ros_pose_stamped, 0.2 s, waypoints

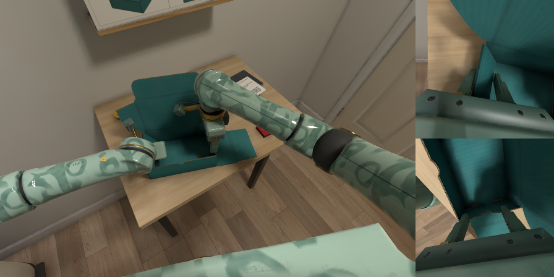R 469 -88 78, 3 1 -100, 100 3 3, 70. L 486 106 33, 58 1 -82, 4 -100 1, 40. Base. Head -10 55. Camera 118 -13 596, 56 -10 -82, -18 -98 0
right_pose: {position: {x: 0.4693, y: -0.0877, z: 0.0785}, orientation: {x: 0.695, y: 0.719, z: 0.012, w: 0.008}}
right_gripper: {position: 0.0702}
left_pose: {position: {x: 0.4865, y: 0.1059, z: 0.0333}, orientation: {x: -0.953, y: -0.020, z: -0.302, w: 0.000}}
left_gripper: {position: 0.0403}
base: {forward: 0.0000, left: 0.0000, turn_left: 0.000}
head: {pan: -0.182, tilt: 0.965}

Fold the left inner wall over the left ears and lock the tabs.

right_pose: {position: {x: 0.4691, y: -0.0867, z: 0.0731}, orientation: {x: 0.694, y: 0.719, z: 0.016, w: 0.012}}
right_gripper: {position: 0.0696}
left_pose: {position: {x: 0.4907, y: 0.1070, z: 0.0276}, orientation: {x: -0.947, y: -0.017, z: -0.321, w: 0.009}}
left_gripper: {position: 0.0400}
base: {forward: -0.0001, left: 0.0001, turn_left: 0.000}
head: {pan: -0.184, tilt: 0.965}
